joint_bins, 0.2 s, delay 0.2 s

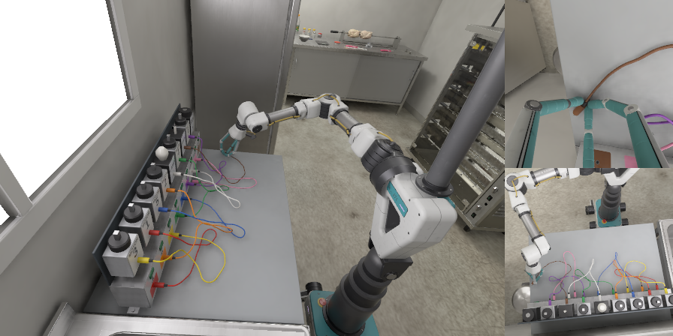R joints 110 78 -113 102 72 -66 -32, 624 -571 13, 34 -17 -92, 48 88 1, 6, tips 0 -18 200, 3 3 199, -6 3 201. Torso joints 274. Base. Camera 533 520 781, -4 -79 -61, -100 -2 9

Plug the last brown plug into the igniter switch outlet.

128 128 128 128 128 127 128 10 128 132 127 122 125 125 133 125 126 128 128 128 128
